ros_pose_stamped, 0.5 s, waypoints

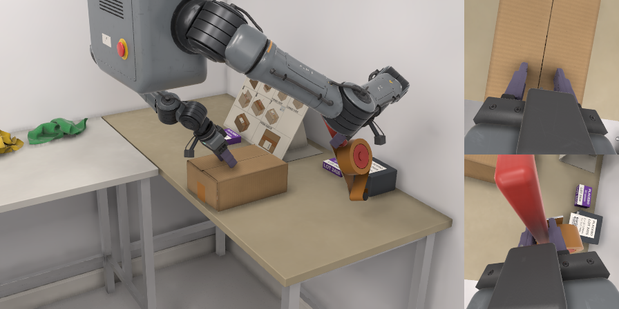R 563 -72 238, 3 63 -77, 92 29 27, 26. L 348 199 122, 57 -1 -82, -2 -100 0, 50. Base. Camera -653 -1362 972, 50 76 -41, 84 -54 1
right_pose: {position: {x: 0.5634, y: -0.0720, z: 0.2376}, orientation: {x: -0.519, y: -0.785, z: -0.288, w: 0.175}}
right_gripper: {position: 0.0262}
left_pose: {position: {x: 0.3476, y: 0.1986, z: 0.1218}, orientation: {x: 0.955, y: -0.007, z: 0.298, w: 0.003}}
left_gripper: {position: 0.0497}
base: {forward: 0.0000, left: 0.0000, turn_left: 0.000}

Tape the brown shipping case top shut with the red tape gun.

right_pose: {position: {x: 0.5798, y: 0.0358, z: 0.2979}, orientation: {x: -0.565, y: -0.713, z: -0.335, w: 0.244}}
right_gripper: {position: 0.0000}
left_pose: {position: {x: 0.3464, y: 0.1982, z: 0.1099}, orientation: {x: 0.956, y: -0.008, z: 0.293, w: 0.003}}
left_gripper: {position: 0.0504}
base: {forward: 0.0000, left: 0.0001, turn_left: 0.000}
